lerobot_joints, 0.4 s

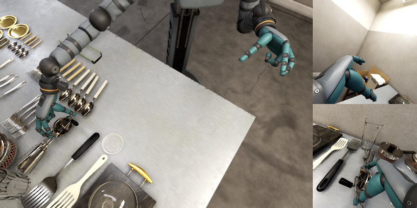R joints 22 53 12 48 53 -50 12, 462 -602 829, 27 23 -93, 65 -76 1, 96, tips 15 -12 123, 23 103 125, 6 106 125, -10 40 66, -21 39 60. L joints 5 13 -15 141 -4 -54 79, 466 73 1080, 68 -68 -28, -73 -59 -35, 96, tips 15 12 123, 23 -106 124, 6 -106 125, -10 -40 66, -21 -39 59. Torso joints 720. Camera 780 -293 1525, -45 8 -89, 15 99 2
{"right_j1.pos": 22.0, "right_j2.pos": 52.9, "right_j3.pos": 12.2, "right_j4.pos": 47.5, "right_j5.pos": 53.3, "right_j6.pos": -49.9, "right_j7.pos": 12.2, "right_grip.pos": 100, "right_thumb_x.pos": 15.1, "right_thumb_y.pos": -12.2, "right_thumb_z.pos": 123.0, "right_index_x.pos": 23.3, "right_index_y.pos": 103.0, "right_index_z.pos": 125.2, "right_middle_x.pos": 5.8, "right_middle_y.pos": 106.3, "right_middle_z.pos": 125.1, "right_ring_x.pos": -10.0, "right_ring_y.pos": 39.9, "right_ring_z.pos": 66.4, "right_little_x.pos": -21.4, "right_little_y.pos": 39.3, "right_little_z.pos": 59.8, "left_j1.pos": 5.2, "left_j2.pos": 12.6, "left_j3.pos": -15.1, "left_j4.pos": 141.3, "left_j5.pos": -3.6, "left_j6.pos": -54.4, "left_j7.pos": 79.4, "left_grip.pos": 100, "left_thumb_x.pos": 15.1, "left_thumb_y.pos": 12.3, "left_thumb_z.pos": 123.0, "left_index_x.pos": 23.2, "left_index_y.pos": -105.5, "left_index_z.pos": 124.3, "left_middle_x.pos": 5.9, "left_middle_y.pos": -106.1, "left_middle_z.pos": 125.3, "left_ring_x.pos": -10.2, "left_ring_y.pos": -39.9, "left_ring_z.pos": 66.3, "left_little_x.pos": -21.5, "left_little_y.pos": -39.0, "left_little_z.pos": 59.5, "t1.pos": 719.8}

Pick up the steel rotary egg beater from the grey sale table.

{"right_j1.pos": 22.7, "right_j2.pos": 51.8, "right_j3.pos": 11.5, "right_j4.pos": 46.2, "right_j5.pos": 52.6, "right_j6.pos": -48.7, "right_j7.pos": 12.0, "right_grip.pos": 100, "right_thumb_x.pos": 15.2, "right_thumb_y.pos": -12.3, "right_thumb_z.pos": 123.3, "right_index_x.pos": 23.4, "right_index_y.pos": 105.7, "right_index_z.pos": 124.3, "right_middle_x.pos": 6.0, "right_middle_y.pos": 106.2, "right_middle_z.pos": 124.9, "right_ring_x.pos": -10.0, "right_ring_y.pos": 40.0, "right_ring_z.pos": 66.5, "right_little_x.pos": -21.0, "right_little_y.pos": 39.3, "right_little_z.pos": 60.0, "left_j1.pos": 5.3, "left_j2.pos": 12.6, "left_j3.pos": -15.1, "left_j4.pos": 141.2, "left_j5.pos": -3.6, "left_j6.pos": -54.4, "left_j7.pos": 79.4, "left_grip.pos": 100, "left_thumb_x.pos": 15.0, "left_thumb_y.pos": 12.0, "left_thumb_z.pos": 123.1, "left_index_x.pos": 23.1, "left_index_y.pos": -105.6, "left_index_z.pos": 124.3, "left_middle_x.pos": 6.0, "left_middle_y.pos": -106.2, "left_middle_z.pos": 125.3, "left_ring_x.pos": -10.4, "left_ring_y.pos": -40.0, "left_ring_z.pos": 66.5, "left_little_x.pos": -21.2, "left_little_y.pos": -39.0, "left_little_z.pos": 59.3, "t1.pos": 719.8}
